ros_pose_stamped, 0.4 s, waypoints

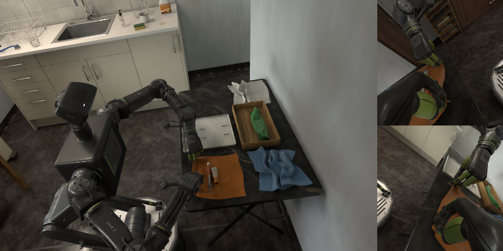R 418 -77 15, 1 0 -100, 7 100 0, 0, tips 16 47 120, 23 54 124, 6 53 122, -10 43 56, -22 42 51. L 422 86 45, -1 1 -100, -18 98 1, 0, tips 16 -43 122, 23 -55 124, 6 -54 124, -10 -43 56, -22 -42 51. Base. Camera 546 -771 1029, -10 74 -66, 99 0 -15
right_pose: {position: {x: 0.4182, y: -0.0775, z: 0.0153}, orientation: {x: 0.036, y: 0.999, z: 0.000, w: 0.003}}
right_gripper: {position: 0.0000}
right_thumb: {thumb_x: 0.0160, thumb_y: 0.0472, thumb_z: 0.1203}
right_index: {index_x: 0.0233, index_y: 0.0543, index_z: 0.1238}
right_middle: {middle_x: 0.0063, middle_y: 0.0528, middle_z: 0.1223}
right_ring: {ring_x: -0.0100, ring_y: 0.0432, ring_z: 0.0559}
right_little: {little_x: -0.0219, little_y: 0.0420, little_z: 0.0506}
left_pose: {position: {x: 0.4216, y: 0.0861, z: 0.0453}, orientation: {x: 0.089, y: -0.996, z: -0.004, w: 0.003}}
left_gripper: {position: 0.0000}
left_thumb: {thumb_x: 0.0160, thumb_y: -0.0431, thumb_z: 0.1219}
left_index: {index_x: 0.0233, index_y: -0.0545, index_z: 0.1241}
left_middle: {middle_x: 0.0060, middle_y: -0.0536, middle_z: 0.1235}
left_ring: {ring_x: -0.0102, ring_y: -0.0434, ring_z: 0.0558}
left_little: {little_x: -0.0218, little_y: -0.0417, little_z: 0.0509}
base: {forward: 0.0000, left: 0.0000, turn_left: 0.000}

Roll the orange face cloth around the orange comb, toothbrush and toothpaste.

right_pose: {position: {x: 0.4205, y: -0.0769, z: 0.0275}, orientation: {x: 0.036, y: 0.999, z: 0.000, w: 0.003}}
right_thumb: {thumb_x: 0.0151, thumb_y: 0.0412, thumb_z: 0.1243}
right_index: {index_x: 0.0233, index_y: 0.0527, index_z: 0.1253}
right_middle: {middle_x: 0.0063, middle_y: 0.0528, middle_z: 0.1253}
right_ring: {ring_x: -0.0100, ring_y: 0.0402, ring_z: 0.0659}
right_little: {little_x: -0.0209, little_y: 0.0390, little_z: 0.0595}
left_pose: {position: {x: 0.4216, y: 0.0862, z: 0.0454}, orientation: {x: 0.089, y: -0.996, z: -0.004, w: 0.003}}
left_thumb: {thumb_x: 0.0168, thumb_y: -0.0501, thumb_z: 0.1191}
left_index: {index_x: 0.0226, index_y: -0.0511, index_z: 0.1229}
left_middle: {middle_x: 0.0057, middle_y: -0.0513, middle_z: 0.1221}
left_ring: {ring_x: -0.0102, ring_y: -0.0431, ring_z: 0.0558}
left_little: {little_x: -0.0211, little_y: -0.0409, little_z: 0.0516}
